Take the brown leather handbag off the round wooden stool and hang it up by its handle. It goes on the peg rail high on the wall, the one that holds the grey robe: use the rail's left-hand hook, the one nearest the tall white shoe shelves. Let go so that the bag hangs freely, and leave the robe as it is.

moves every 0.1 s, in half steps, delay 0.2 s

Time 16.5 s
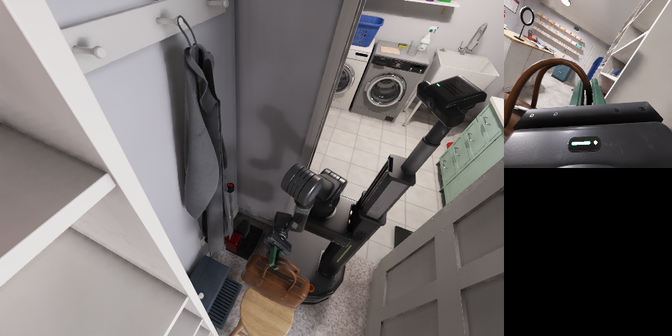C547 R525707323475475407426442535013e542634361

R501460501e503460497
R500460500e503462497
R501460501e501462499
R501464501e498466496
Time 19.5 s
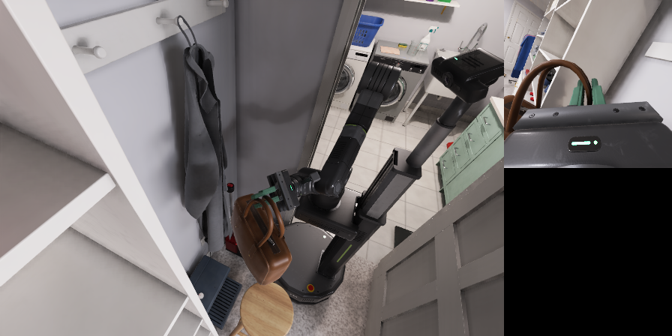C547 R503620335420474447467445577014e601579422

R466408525497530500500
R464406527496530502500
R462402530496532502500
R457400531497532500500
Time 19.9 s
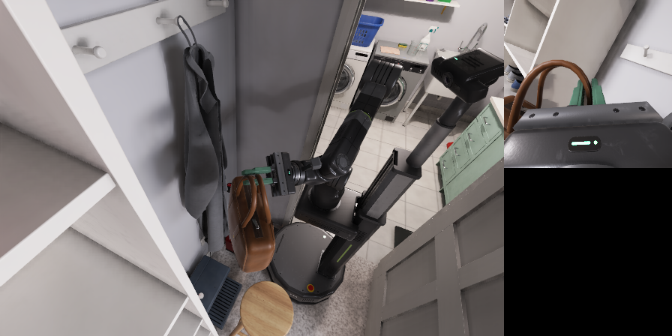C547 R496601340409474467486446583014e604579427

R456400533497532500500
R455400534496532502500
R452402535496530502500
R449402537496528502500
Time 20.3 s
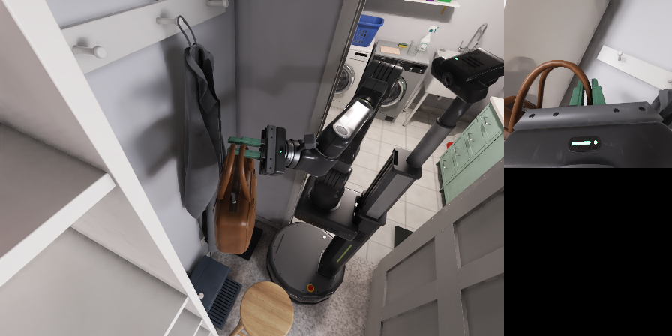C547 R487580346404474491506447584014e603579424

R446404540497526503500
R444408541497524503500
R439416542497522503500
R435422544497518503500
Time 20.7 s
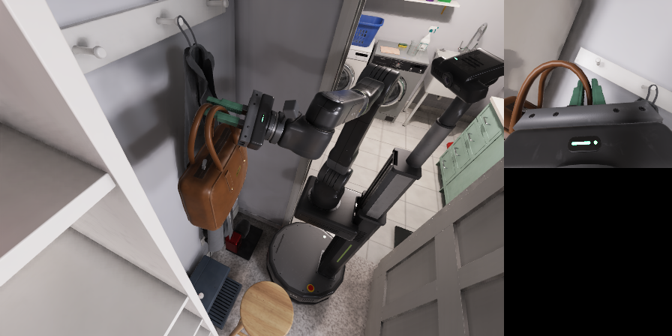C547 R475560354404475513525447581013e596579415

R431432545499510501500
R430444544499504501500
R434460542
R441472538
